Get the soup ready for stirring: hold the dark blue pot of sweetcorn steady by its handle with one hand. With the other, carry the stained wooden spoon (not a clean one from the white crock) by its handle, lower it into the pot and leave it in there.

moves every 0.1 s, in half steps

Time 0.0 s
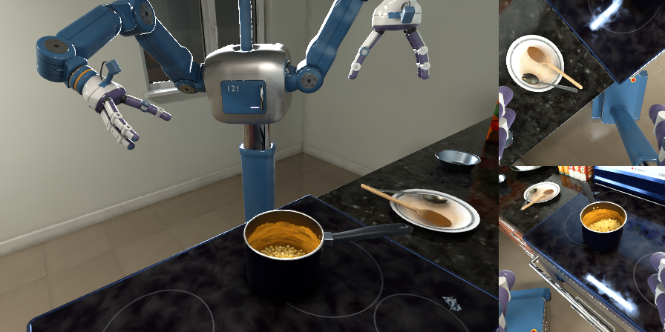C525 R444549414578561485478504402126t500425646i512574647m488574647e418491504 L577529434500600501401500517126t500575645i512426647m488426647e583474520

R500498506 L500500504t500499500i500501500m500501500
L501500502500502500500t500488500i500512500m500512500
L496508495501508497500i500512500m500512500
L490516485502516495500t500489500i500511500m500511500
L485522474502524493500t500493499i500511499m500511499
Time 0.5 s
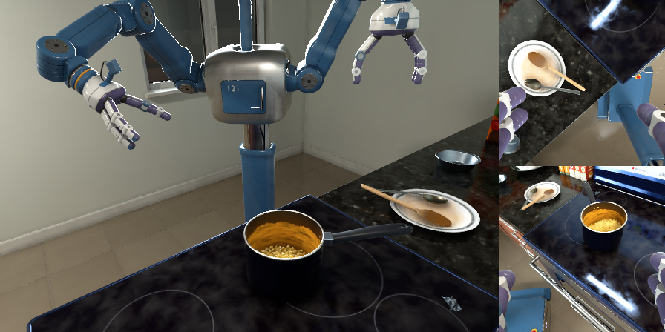C525 R444549414578561485478504402126t500425646i512574647m488574647e418491504 L576531431503600502403503525105t500562646i512439647m488439647e580474517

L482528466501530491500t500494500i500511500m500511500
L480530465503532490500t500495500i500511500m500511500
L478532466503532490500t500494500i500512500m500512500
L478532466503534490500t500493500i500512500m500512500
L478532466501534491500t500492500i500512500m500512500
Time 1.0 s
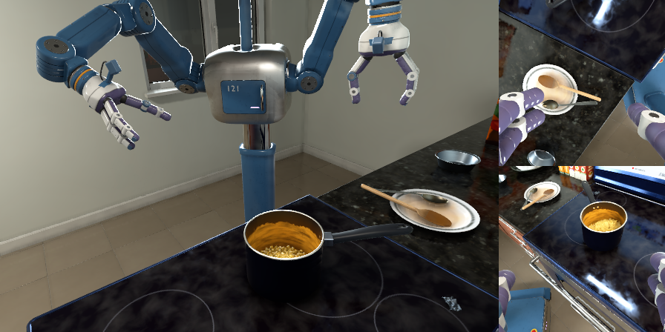C525 R444549414578561485478504402126t500425646i512574647m488574647e418491504 L570539420513599502416510554078t500553646i512457647m488457647e570475506

L478530466501532491500t500491500i500511500m500511500
L480532465500534489500t500491500i500505500m500505500
L480532465500534489500t500491500i500505500m500505500
L478532466501532491500t500491500
L478532466501532491500t500500499i500502500m500502500
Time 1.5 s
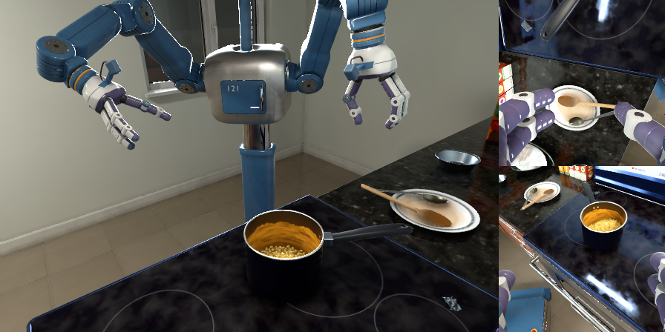C525 R444549414578561485478504402126t500425646i512574647m488574647e418491504 L564548409522597499437515576056t500539646i512466647m488466647e560479497

L478532466500532489500t500493499i500508499m500508499
L477532464500534489500t500495500i500501500m500501500
L476534462500534489500i500499500m500499500
L478536461500534489500
L478542461500534489500
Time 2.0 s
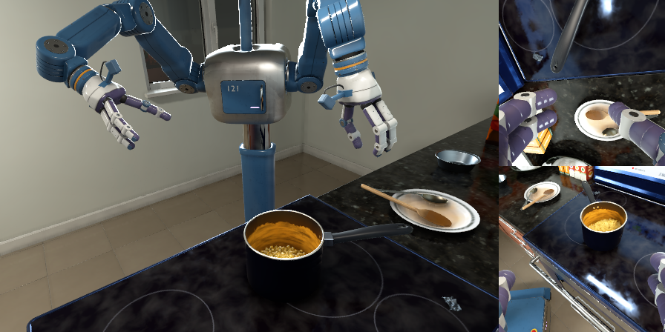C525 R444549414578561485478504402126t500425646i512574647m488574647e418491504 L559557398530595492463519591049t500535646i512468647m488468647e551486488

L480546461501532491500
L483558462503532490500
L486568465503532490500
L492572473503528492500
L498566484505520496500
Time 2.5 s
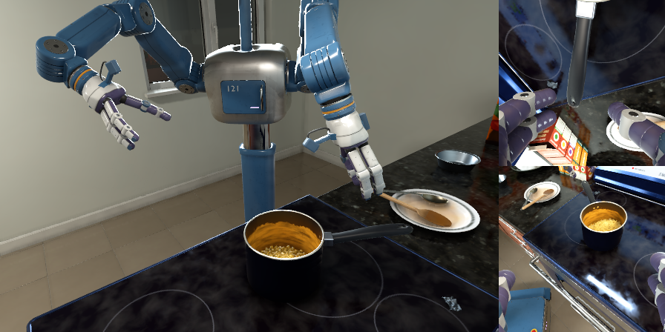C525 R444549414578561485478504402126t500425646i512574647m488574647e418491504 L554573387535593486492518598050t500534646i512467647m488467647e545497478

L502552495506514498500
L504536500504510499500
L503518503
L501508508
hold
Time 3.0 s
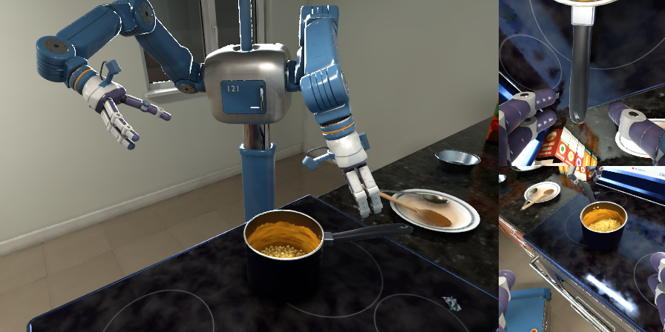C525 R444549414578561485478504402126t500425646i512574647m488574647e418491504 L554582384535593486500515599050t500534646i512467647m488467647e544502475

hold
hold
hold
L503502514
L503500514
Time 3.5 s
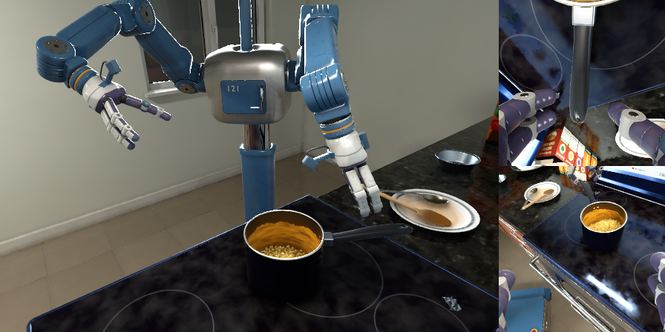C525 R444549414578561485478504402126t500425646i512574647m488574647e418491504 L554581384535593486500515599050t500534646i512467647m488467647e544502475

hold
L503502514
L503504514
hold
L504508511
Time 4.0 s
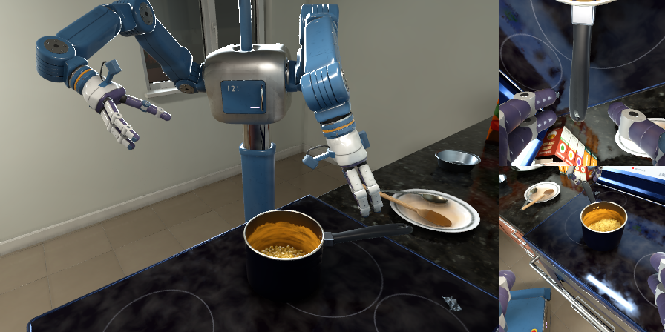C525 R444549414578561485478504402126t500425646i512574647m488574647e418491504 L554581384535593486500515599050t500534646i512467647m488467647e544501475

L510524509
L517540506502502499500
L522556502
L524560501
L523556504499502498500
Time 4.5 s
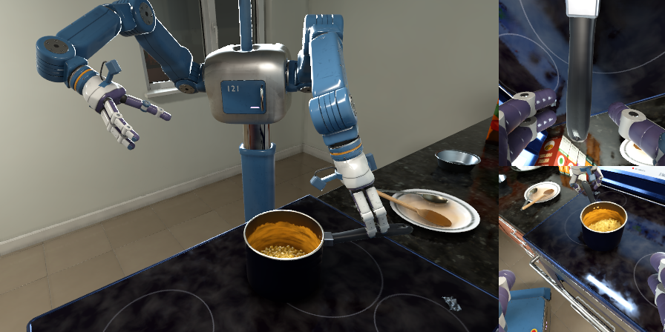C525 R444549414578561485478504402126t500425646i512574647m488574647e418491504 L558593382535593486501515599050t500534646i512467647m488467647e546507471

L520544512497500499500
L511526523498496501500
L502508533500490500500
L497500542499482498500
L494500550499476498500
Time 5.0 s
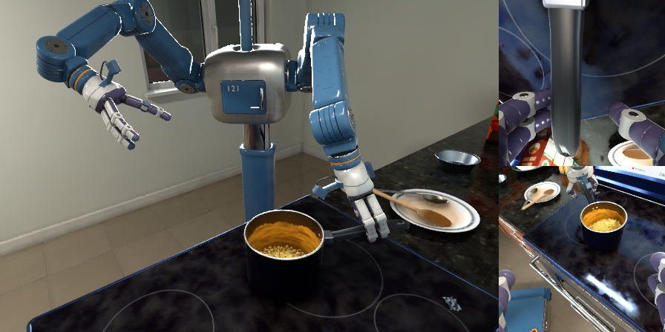C525 R444549414578561485478504402126t500425646i512574647m488574647e418491504 L560598388536592488492516598051t500534646i512467647m488465647e547506472

L492498555500470500500
L488496556500468500500m500503500
L482496557500466500500
L480498558500464500500m500504500
L475498557500462500500m500504499
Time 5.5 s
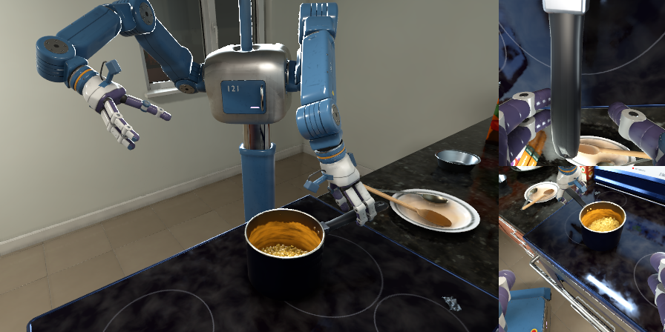C525 R444549414578561485478504402126t500425646i512574647m488574647e418491504 L556598401538592498466516593051t500534646i512467647m488465647e544501475

L470498555500464500500m500504499
L468496554500464500500m500505499
L464496551500464500500
L461498548500464500500
L459498544501464502500
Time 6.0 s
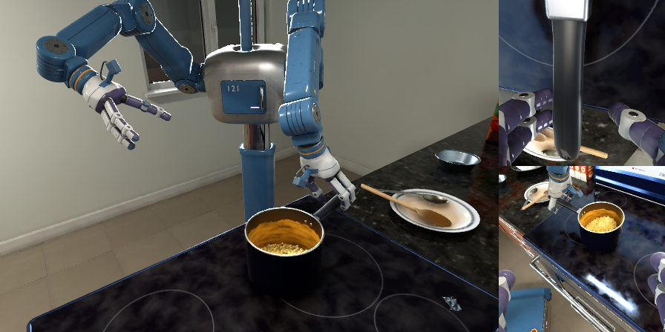C525 R444549414578561485478504402126t500425646i512574647m488574647e418491504 L546599414537592511435517574050t500534646i512467647m488467647e537498479

L457498543501464502500
L453498540500464500500
L450498537500464500500
L447496534501462502500
L446496528501464502500
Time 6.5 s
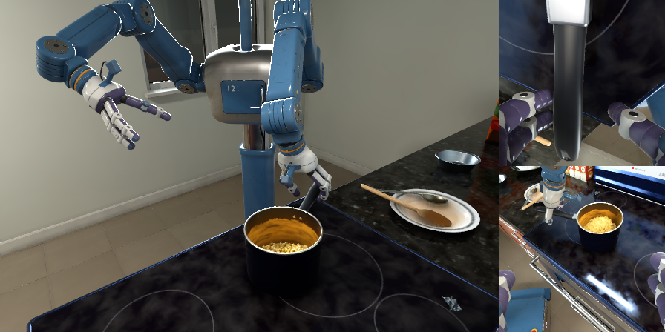C525 R444549414578561485478504402126t500425646i512574647m488574647e418491504 L532598423530593523414516548050t500534646i512467647m488467647e530497481

L445498524500464500500
L444498522500464500500
L443498520501464502500
L444498516501466502500
L447498512501468502500
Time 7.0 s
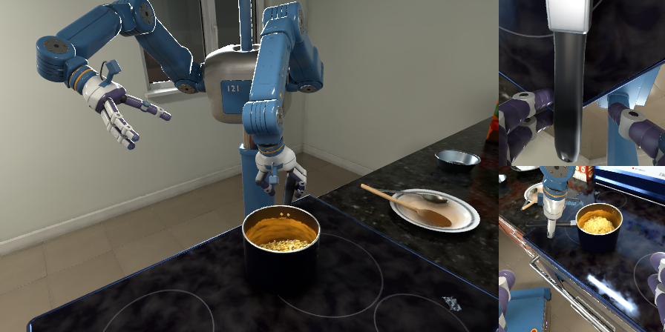C525 R444549414578561485478504402126t500425646i512574647m488574647e418491504 L518599427521592532403516518050t500534646i512467647m488467647e523501481

L454498510501472502500
L464498508500478500500
L474498506498484501500
L483498507499490503500
L490496506
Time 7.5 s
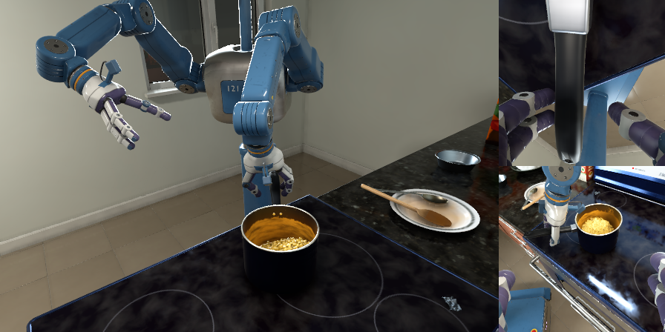C525 R444549414578561485478504402126t500425646i512574647m488574647e418491504 L510599428515593534401516502050t500534646i512467647m488468646e521503481

hold
L500498504500500500500
hold
Lm500501500
Rt500506500i500493500m500493500 L502494506
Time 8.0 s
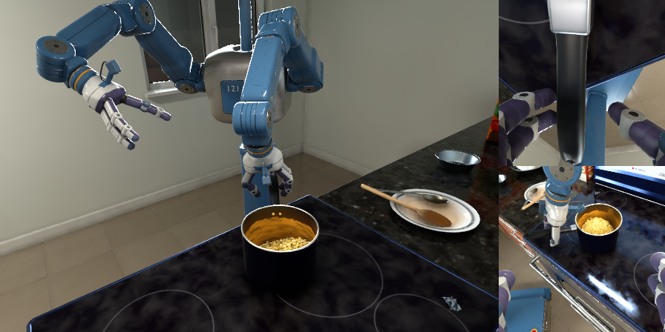C525 R444549414578561485478504402126t500425646i512573647m488573647e418491504 L510599428515593535401516501049t500534646i512467647m488469646e521503481

Rt500512500i500488500m500488500 L507480502m500499500
Rt500511500i500489500m500489500 L511460496m500498500
Rt500509499i500490499m500490499 L506434487
Rt500507500i500489500m500489500 L503416486501504502500
Rt500506500i500489500m500489500 L512416491502516506500
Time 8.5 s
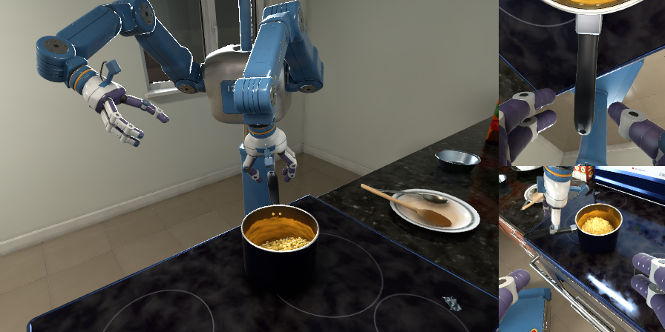C525 R444549414578561485478504402100t500440646i512557647m488557647e418491504 L511586424515593534401515502050t500534646i512467647m488468646e523500482

Rt500506500i500488500m500488500 L523426497504526509500
Rt500507500i500489500m500489500 L535450506504530511500
Rt500507500i500489500m500489500 L542472513504532511500t500493500i500507500m500504500
Rt500508500i500488500m500488500 L546484518505534513500t500490500i500510500
Rt500509500i500488500m500488500 L544488519503534514500t500495500i500505500m500504500
